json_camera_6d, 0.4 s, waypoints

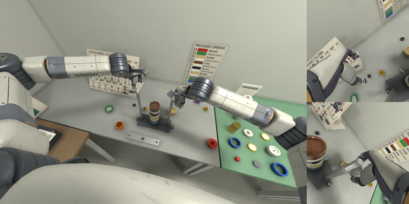R 143 -1 612, 1 63 78, -14 -77 62, 48, tips 15 15 124, 24 78 125, 6 77 125, -10 42 56, -22 41 51. L -94 -96 641, 0 63 77, -25 75 -61, 77, tips 15 -1 124, 24 -93 125, 6 -93 125, -10 -40 65, -21 -39 60. Base. Head 15 51. Camera 654, 0 -63 -78
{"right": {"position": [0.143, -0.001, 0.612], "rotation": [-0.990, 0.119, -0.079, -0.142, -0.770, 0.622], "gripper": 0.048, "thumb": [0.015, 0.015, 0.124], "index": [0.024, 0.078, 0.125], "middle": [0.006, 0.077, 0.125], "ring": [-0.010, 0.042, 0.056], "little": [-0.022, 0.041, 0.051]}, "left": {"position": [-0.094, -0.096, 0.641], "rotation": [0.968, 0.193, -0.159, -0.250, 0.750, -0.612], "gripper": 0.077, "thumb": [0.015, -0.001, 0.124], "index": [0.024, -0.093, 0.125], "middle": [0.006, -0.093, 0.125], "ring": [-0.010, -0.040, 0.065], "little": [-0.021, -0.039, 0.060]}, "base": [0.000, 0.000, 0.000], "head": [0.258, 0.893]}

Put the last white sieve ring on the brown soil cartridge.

{"right": {"position": [0.071, -0.050, 0.592], "rotation": [-0.989, 0.128, -0.068, -0.142, -0.773, 0.618], "gripper": 0.033, "thumb": [0.017, 0.049, 0.115], "index": [0.022, 0.058, 0.121], "middle": [0.006, 0.059, 0.120], "ring": [-0.011, 0.042, 0.057], "little": [-0.021, 0.041, 0.052]}, "left": {"position": [-0.207, -0.053, 0.688], "rotation": [0.969, 0.192, -0.158, -0.249, 0.752, -0.611], "gripper": 0.077, "thumb": [0.015, 0.000, 0.124], "index": [0.024, -0.093, 0.125], "middle": [0.006, -0.093, 0.125], "ring": [-0.010, -0.040, 0.065], "little": [-0.021, -0.039, 0.060]}, "base": [0.000, 0.000, 0.000], "head": [0.259, 0.892]}
